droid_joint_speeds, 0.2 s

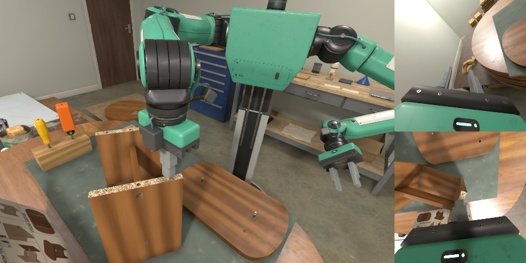R joints 95 7 -100 43 -79 87 -127, 781 -79 484, 0 0 -100, 31 95 0, 0. L joints 34 72 -84 134 -34 -75 -128, 480 343 352, 94 17 -29, -13 -61 -78, 40. Torso joints 812. Base. Camera 1054 76 772, -80 -29 -53, -38 92 6

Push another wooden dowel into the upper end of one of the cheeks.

[0.19, 0.22, -0.01, 0.40, 0.08, 0.07, 0.17, 1.00, -0.02, 0.02, -0.01, 0.04, -0.04, -0.03, 0.01, 0.64, 0.001, 0.000, 0.000, 0.00]
